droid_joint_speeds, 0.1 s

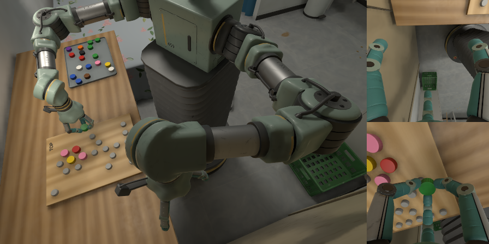R joints 89 34 -100 93 -120 95 24, 527 -180 860, -1 0 -100, -99 -10 1, 26, tips 0 -22 146, 18 10 146, -18 10 146. L joints 117 52 -103 93 -115 121 -91, 496 330 1078, 0 0 -100, 0 -100 0, 142, tips 0 82 147, 71 -41 147, -71 -41 147. Torso joints 338. Base. Camera 557 441 1574, -37 -37 -85, -66 75 -4

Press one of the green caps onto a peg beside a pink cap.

[-0.04, -0.61, 0.04, -0.63, 0.03, 0.04, 0.04, 0.92, 0.000, 0.000, 0.000, 0.000, 0.000, 0.000, 0.000, 0.000, 0.000, 0.00, 0.00, 0.00, 0.00, 0.00, 0.00, 0.00, 0.00, 0.000, 0.000, 0.000, 0.000, 0.000, 0.000, 0.000, 0.000, 0.000, 0.000, 0.000, 0.000, 0.00]
